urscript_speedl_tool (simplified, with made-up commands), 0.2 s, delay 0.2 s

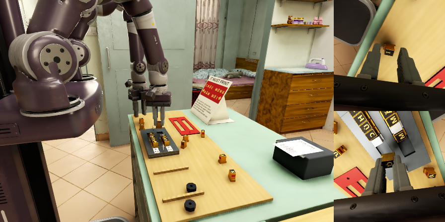R -31 291 713, 1 100 -1, -100 1 9, 17. L -131 310 874, -1 100 -1, 81 1 58, 32. Base. Camera 375, 0 32 95, 100 0 0

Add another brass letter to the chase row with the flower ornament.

right: speedl(in_tool([0.020, 0.028, 0.079, -0.01, 0.00, -0.26]), a=5)
right: rq_move(255)
left: speedl(in_tool([0.000, 0.000, 0.000, 0.00, 0.00, 0.00]), a=5)
left: rq_move(168)
set_base([0.000, 0.000, 0.00])
